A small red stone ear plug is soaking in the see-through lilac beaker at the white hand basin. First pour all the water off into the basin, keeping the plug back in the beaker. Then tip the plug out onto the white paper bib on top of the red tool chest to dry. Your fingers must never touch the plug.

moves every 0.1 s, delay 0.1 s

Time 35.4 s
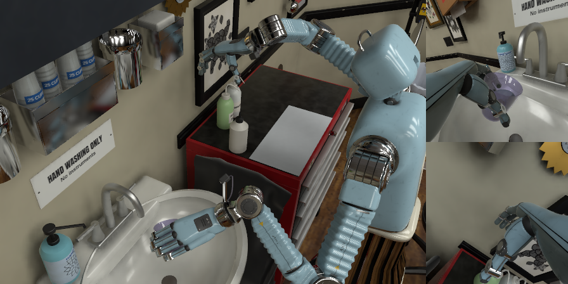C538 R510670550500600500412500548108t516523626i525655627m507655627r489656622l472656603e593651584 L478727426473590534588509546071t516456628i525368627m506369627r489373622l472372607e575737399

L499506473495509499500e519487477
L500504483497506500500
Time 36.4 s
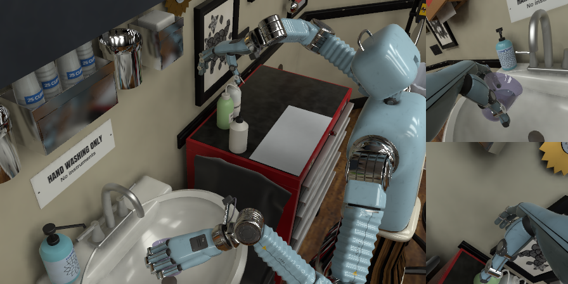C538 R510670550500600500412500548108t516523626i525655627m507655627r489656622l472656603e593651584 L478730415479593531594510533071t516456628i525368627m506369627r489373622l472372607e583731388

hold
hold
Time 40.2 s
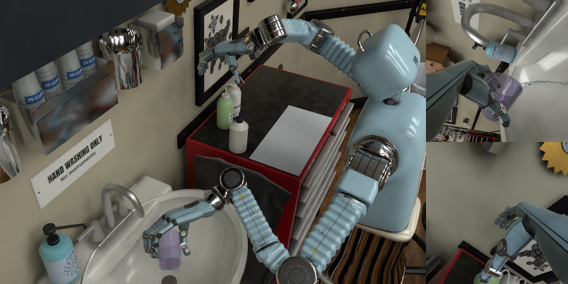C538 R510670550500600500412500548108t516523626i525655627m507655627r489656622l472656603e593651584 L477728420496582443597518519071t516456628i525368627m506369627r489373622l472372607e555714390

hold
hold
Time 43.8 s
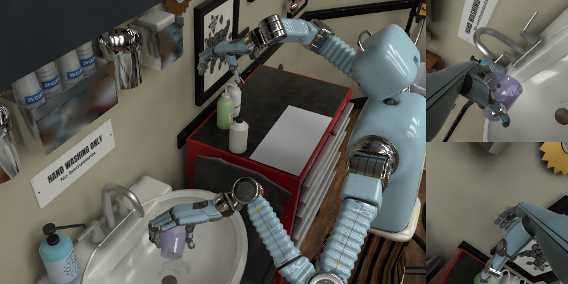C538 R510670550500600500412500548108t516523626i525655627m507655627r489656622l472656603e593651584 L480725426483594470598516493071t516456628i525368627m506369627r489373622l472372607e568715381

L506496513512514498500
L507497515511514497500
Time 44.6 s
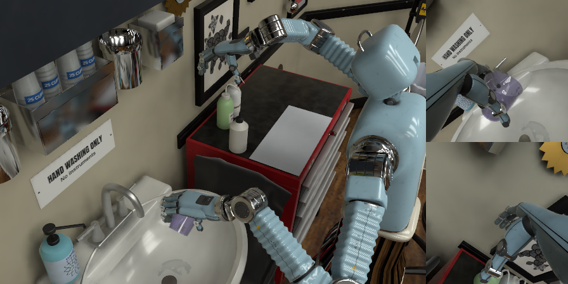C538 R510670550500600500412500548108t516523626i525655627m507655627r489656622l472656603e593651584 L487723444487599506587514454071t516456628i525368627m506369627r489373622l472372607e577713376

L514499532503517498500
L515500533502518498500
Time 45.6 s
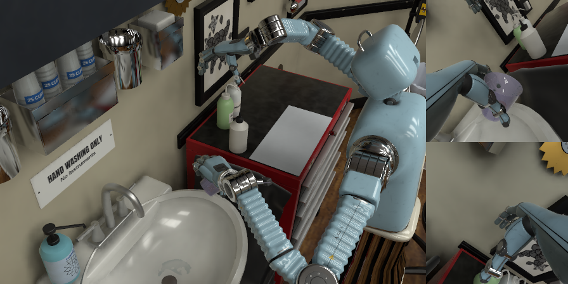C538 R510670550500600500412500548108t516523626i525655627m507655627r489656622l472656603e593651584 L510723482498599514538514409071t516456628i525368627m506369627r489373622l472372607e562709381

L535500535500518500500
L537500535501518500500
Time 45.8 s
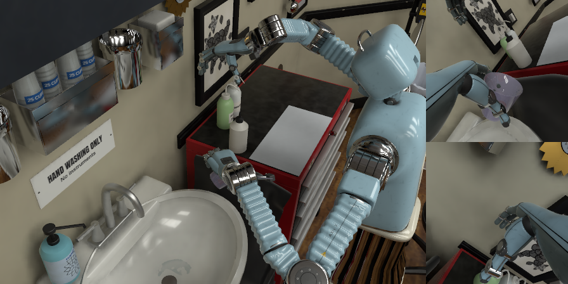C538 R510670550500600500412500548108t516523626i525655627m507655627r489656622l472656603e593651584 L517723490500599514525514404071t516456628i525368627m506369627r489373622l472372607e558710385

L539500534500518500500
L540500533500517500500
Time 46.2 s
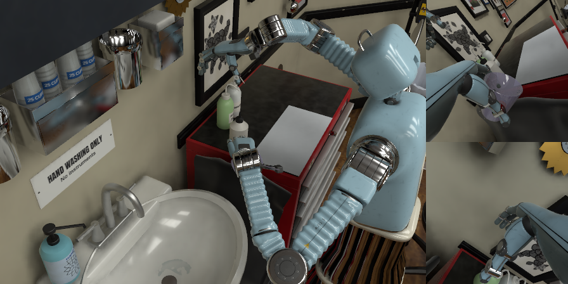C538 R510670550500600500412500548108t516523626i525655627m507655627r489656622l472656603e593651584 L534723504504599513499513401071t516456628i525368627m506369627r489373622l472372607e549712394

L539500536501514500500
L538500537501512500500
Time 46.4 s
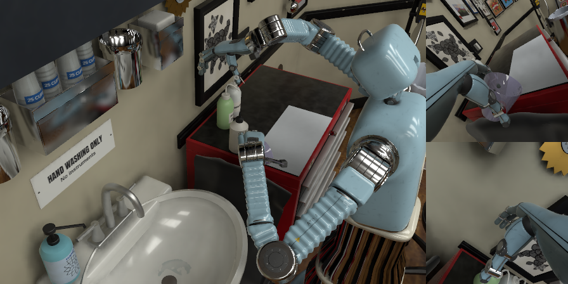C538 R510670550500600500412500548108t516523626i525655627m507655627r489656622l472656603e593651584 L543723512505599513488513402071t516456628i525368627m506369627r489373622l472372607e544713401

L535500539501510501500
L530500542501509502500e485513551
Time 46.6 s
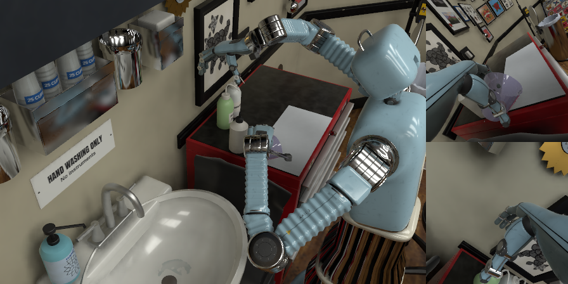C538 R510670550500600500412500548108t516523626i525655627m507655627r489656622l472656603e593651584 L551723520506599513480514403071t516456628i525368627m506369627r489373622l472372607e540716410

L524501545501507503500
L518502548502505504500
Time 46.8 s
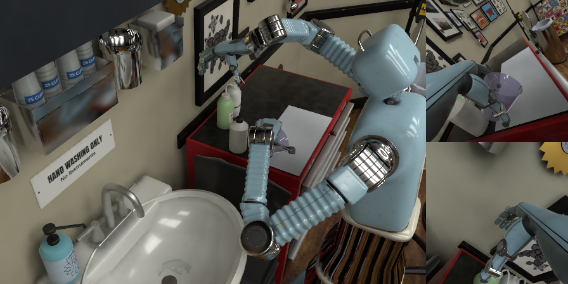C538 R510670550500600500412500548108t516523626i525655627m507655627r489656622l472656603e593651584 L557724530506599513473514405071t516456628i525368627m506369627r489373622l472372607e537718421

L511502550503502506500
L504502550503500507500
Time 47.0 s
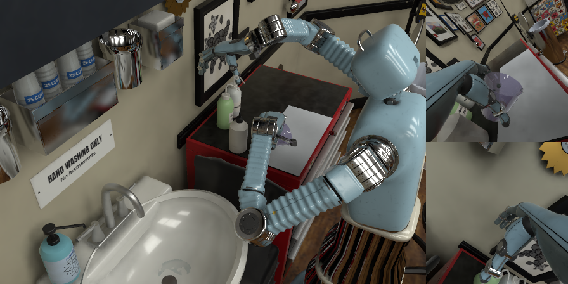C538 R510670550500600500412500548108t516523626i525655627m507655627r489656622l472656603e593651584 L560724541503599514469514406071t516456628i525368627m506369627r489373622l472372607e534720433

L499503550504499507500
L495504548504498507500
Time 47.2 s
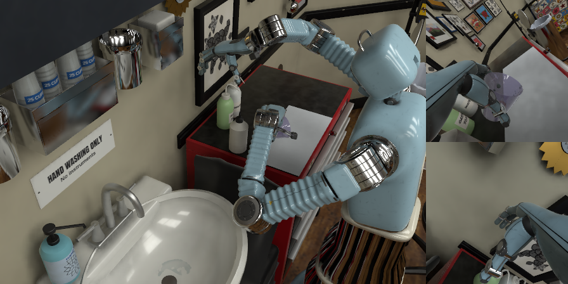C538 R510670550500600500412500548108t516523626i525655627m507655627r489656622l472656603e593651584 L561725552498599516469514406071t516456628i525368627m506369627r489373622l472372607e533720444

L494507541504498509500
L495510532505498510500
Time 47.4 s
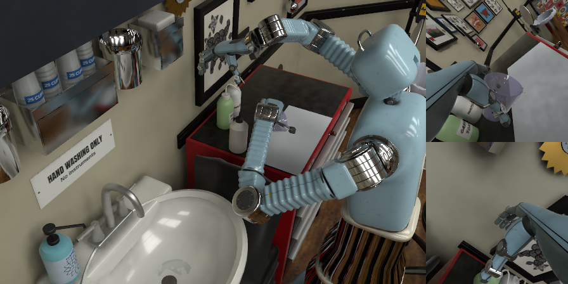C538 R510670550500600500412500548108t516523626i525655627m507655627r489656622l472656603e593651584 L559726562493598518469515406071t516456628i525368627m506369627r489373622l472372607e534719453

L497511519505498510500
L499511509504499509500
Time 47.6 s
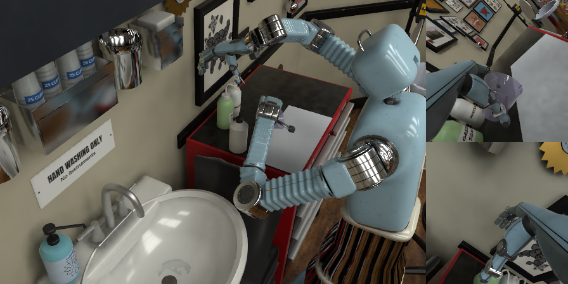C538 R510670550500600500412500548108t516523626i525655627m507655627r489656622l472656603e593651584 L558728569485597521469516406071t516456628i525368627m506369627r489373622l472372607e535720458

L501509503503499506500
L501505500502499503500
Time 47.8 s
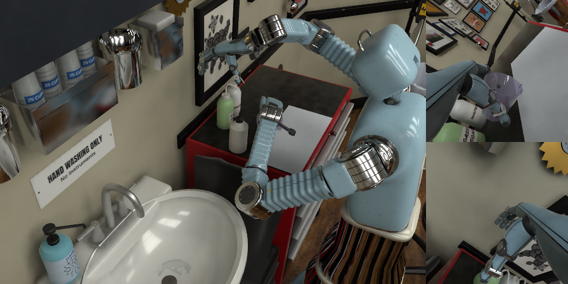C538 R510670550500600500412500548108t516523626i525655627m507655627r489656622l472656603e593651584 L558730570480595523468516407071t516456628i525368627m506369627r489373622l472372607e536721459

L501502499501500502500
hold
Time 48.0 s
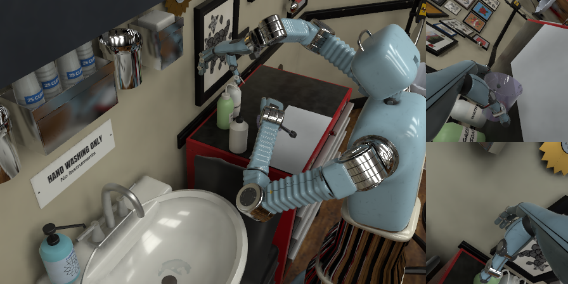C538 R510670550500600500412500548108t516523626i525655627m507655627r489656622l472656603e593651584 L558731570478594525469517407071t516456628i525368627m506369627r489373622l472372607e537723458

hold
L500500500
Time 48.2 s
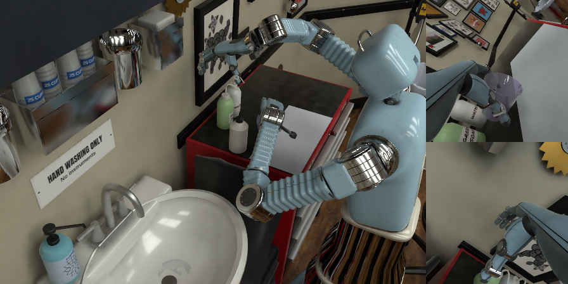C538 R510670550500600500412500548108t516523626i525655627m507655627r489656622l472656603e593651584 L558731570477594525468517407071t516456628i525368627m506369627r489373622l472372607e537723458

hold
hold
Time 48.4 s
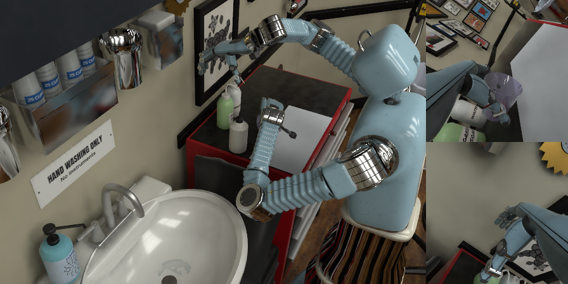C538 R510670550500600500412500548108t516523626i525655627m507655627r489656622l472656603e593651584 L558731570477594525468517407071t516456628i525368627m506369627r489373622l472372607e537723458

hold
L501500500500500501500
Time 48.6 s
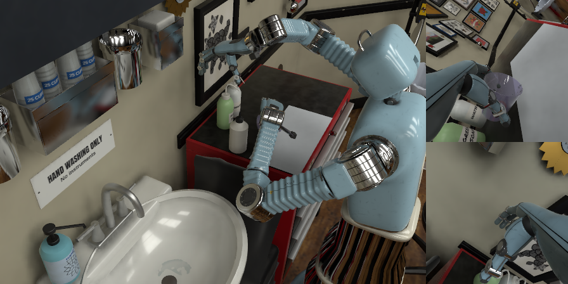C538 R510670550500600500412500548108t516523626i525655627m507655627r489656622l472656603e593651584 L558731570477594525468517407071t516456628i525368627m506369627r489373622l472372607e537723458

L501501499501500503500
L503502498503500506500
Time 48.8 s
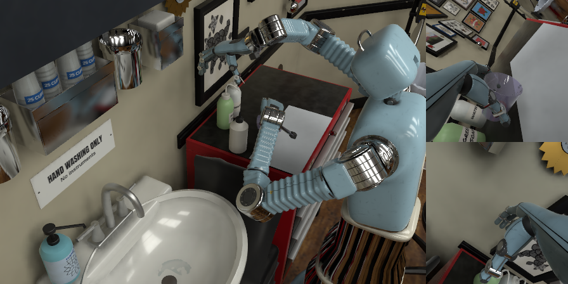C538 R510670550500600500412500548108t516523626i525655627m507655627r489656622l472656603e593651584 L558731570476594525468516407071t516456628i525368627m506369627r489373622l472372607e537723458

L504504498504500509500
L505505498504500511500
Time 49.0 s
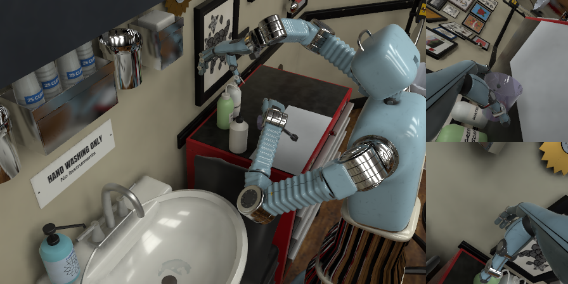C538 R510670550500600500412500548108t516523626i525655627m507655627r489656622l472656603e593651584 L558732570471592527467517407071t516456628i525368627m506369627r489373622l472372607e538724457

L506505498504500512500
L506503498504500511500
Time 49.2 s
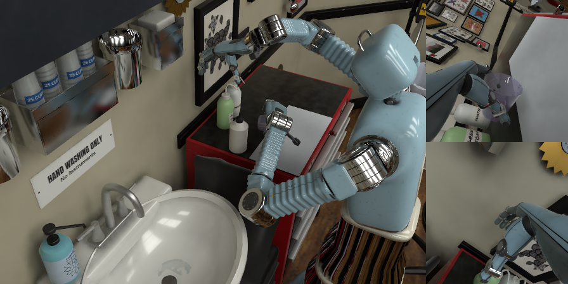C538 R510670550500600500412500548108t516523626i525655627m507655627r489656622l472656603e593651584 L559733569463588530466517408071t516456628i525368627m506369627r489373622l472372607e539726456

L506501498504500510500
L505501498504500509500
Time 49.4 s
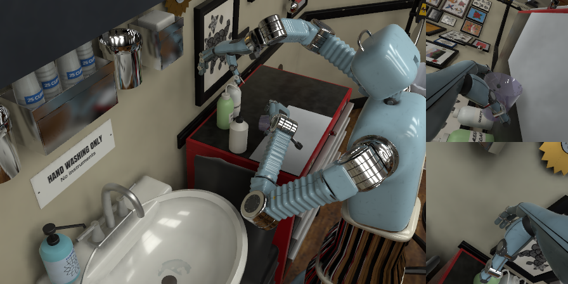C538 R510670550500600500412500548108t516523626i525655627m507655627r489656622l472656603e593651584 L560733569456584533464517408071t516456628i525368627m506369627r489373622l472372607e541728455

L504500498503500508500
L504499499502501507500
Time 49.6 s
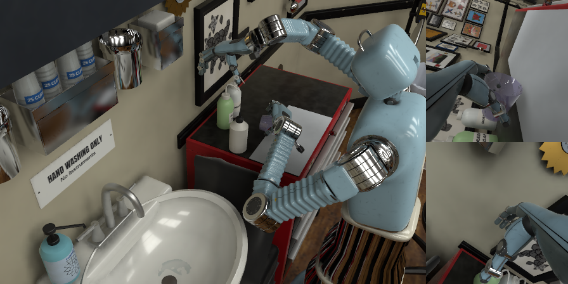C538 R510670550500600500412500548108t516523626i525655627m507655627r489656622l472656603e593651584 L561733569450579535463518409071t516456628i525368627m506369627r489373622l472372607e542729455

L504499499502501505500
L502499499502500504500
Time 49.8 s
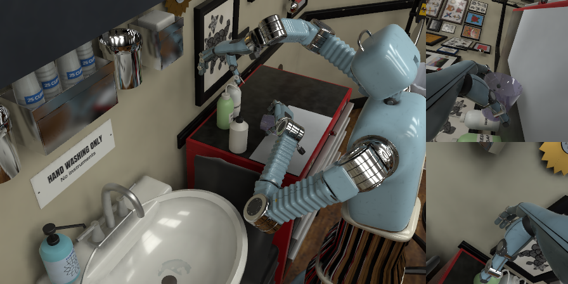C538 R510670550500600500412500548108t516523626i525655627m507655627r489656622l472656603e593651584 L561733569447576537462517409071t516456628i525368627m506369627r489373622l472372607e543730454

L502499499501500504500
L503499499501500504500
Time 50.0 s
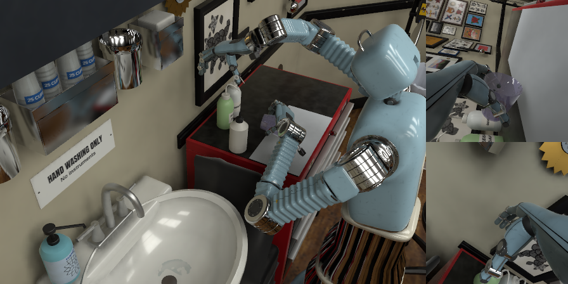C538 R510670550500600500412500548108t516523626i525655627m507655627r489656622l472656603e593651584 L561733569445574538462517409071t516456628i525368627m506369627r489373622l472372607e544731454

L503499499502500504500
L502499499502500503500
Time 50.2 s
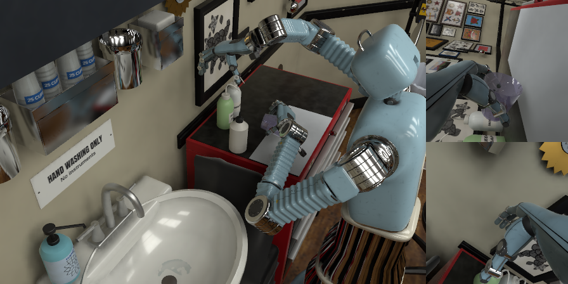C538 R510670550500600500412500548108t516523626i525655627m507655627r489656622l472656603e593651584 L562733568442572538461517409071t516456628i525368627m506369627r489373622l472372607e544731454

L502499499501500503500
L502500499501500504500
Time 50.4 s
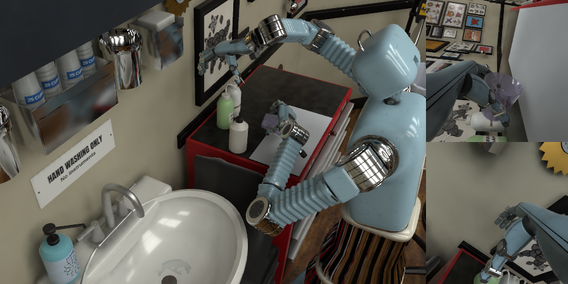C538 R510670550500600500412500548108t516523626i525655627m507655627r489656622l472656603e593651584 L562732568441570539461517410071t516456628i525368627m506369627r489373622l472372607e545732453

L502500499501500504500
L502499499502500504500
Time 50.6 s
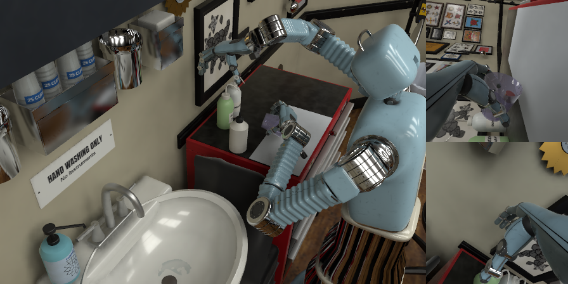C538 R510670550500600500412500548108t516523626i525655627m507655627r489656622l472656603e593651584 L563732568438568540460517410071t516456628i525368627m506369627r489373622l472372607e545732453

L503499499502500504500
L503499498501500504500
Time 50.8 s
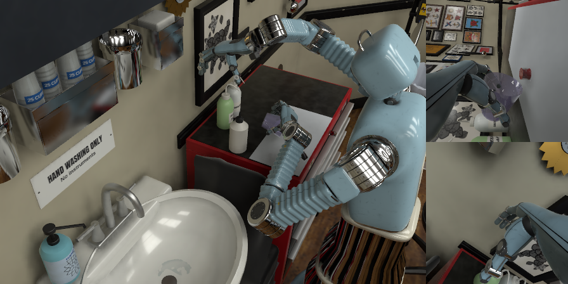C538 R510670550500600500412500548108t516523626i525655627m507655627r489656622l472656603e593651584 L563732568436565541460517410071t516456628i525368627m506369627r489373622l472372607e546733453

L503499498501500505500
L502500499502500505500
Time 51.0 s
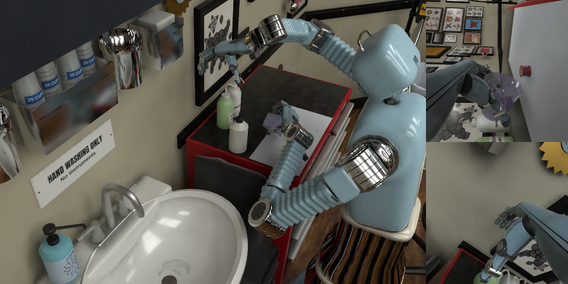C538 R510670550500600500412500548108t516523626i525655627m507655627r489656622l472656603e593651584 L563732568434563541459516410071t516456628i525368627m506369627r489373622l472372607e546734453

L503500499502500504500
L503499499502500504500
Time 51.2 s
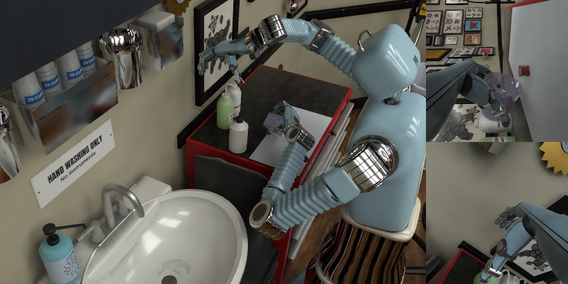C538 R510670550500600500412500548108t516523626i525655627m507655627r489656622l472656603e593651584 L564732568432560542458516410071t516456628i525368627m506369627r489373622l472372607e547734452

L502499499501500504500
hold
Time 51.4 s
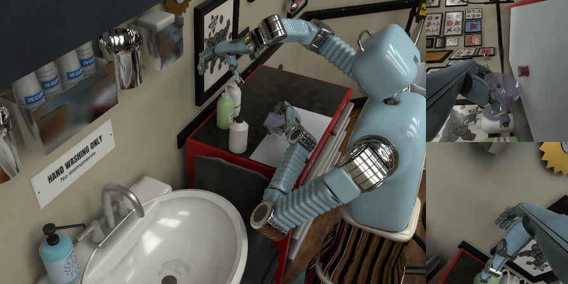C538 R510670550500600500412500548108t516523626i525655627m507655627r489656622l472656603e593651584 L564731567430557543458516411071t516456628i525368627m506369627r489373622l472372607e548735452

L501500500501500501500
hold
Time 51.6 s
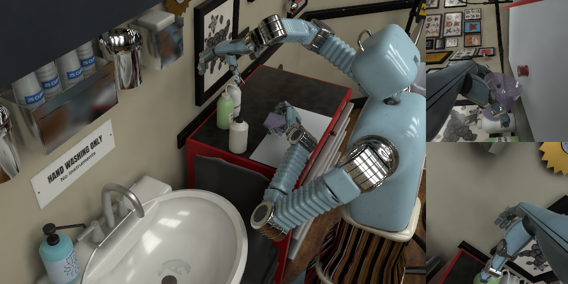C538 R510670550500600500412500548108t516523626i525655627m507655627r489656622l472656603e593651584 L564731567430556543458516411071t516456628i525368627m506369627r489373622l472372607e548735452

hold
hold
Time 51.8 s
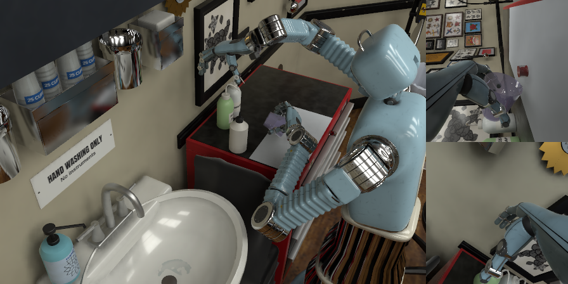C538 R510670550500600500412500548108t516523626i525655627m507655627r489656622l472656603e593651584 L564731567429556544458516411071t516456628i525368627m506369627r489373622l472372607e549736452

L499496500499500499500
L497492501498500496500
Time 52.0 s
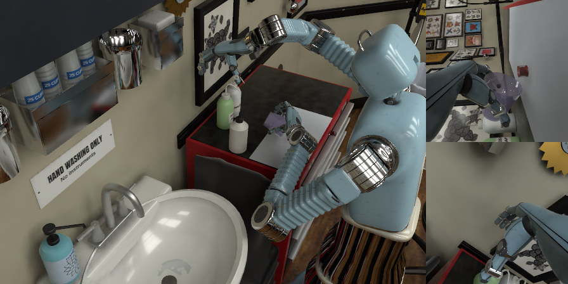C538 R510670550500600500412500548108t516523626i525655627m507655627r489656622l472656603e593651584 L564731567430556543458516411071t516456628i525368627m506369627r489373622l472372607e549736452

L493486500497500492500
L491481497495501488500
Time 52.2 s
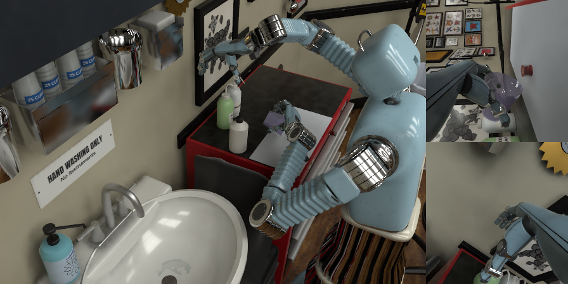C538 R510670550500600500412500548108t516523626i525655627m507655627r489656622l472656603e593651584 L564729568432560542458516410071t516456628i525368627m506369627r489373622l472372607e547734453

L493482487494503485500
L496486478494504484500
